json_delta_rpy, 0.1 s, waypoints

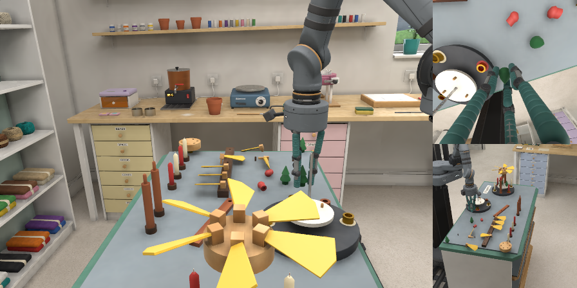R 464 -8 893, 0 -1 -100, 77 -64 1, 27. Base. Camera 196 715 1256, 56 -76 -33, -81 -58 -4

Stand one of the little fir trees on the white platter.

{"arm": {"position": {"x": -17.9, "y": 72.9, "z": 23.4}, "rotation": {"roll": 0.6, "pitch": 0.6, "yaw": 14.1}, "grip": 0.18}, "base": {"forward": -0.3, "left": 0.1, "turn_left": 0.0}}
